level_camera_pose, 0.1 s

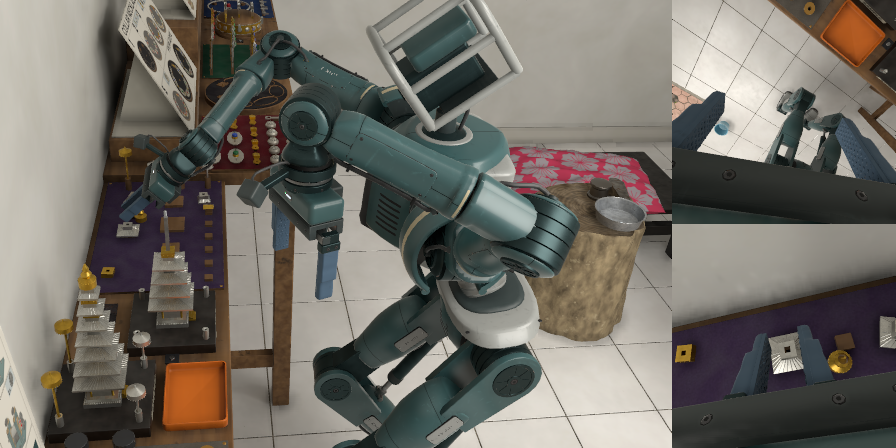R -382 865 1332, -71 70 -9, -13 0 99, 28. L -11 586 796, -2 100 -3, -50 2 87, 110. Base. Camera 923, 3 55 84, 100 -6 0
R404716583429570491487500599028 L497646449498600497450502587110 B500500500

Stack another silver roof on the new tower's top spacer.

R404718583
